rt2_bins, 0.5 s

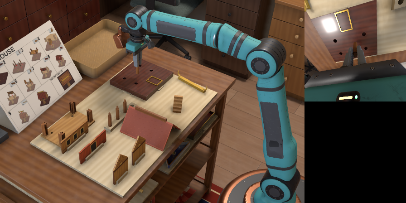R 780 35 976, 0 1 -100, 0 100 1, 13. Base. Camera -159 1347 2116, 42 -64 -64, -83 -56 2

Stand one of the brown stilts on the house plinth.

0 153 82 121 128 128 128 255 128 128 128
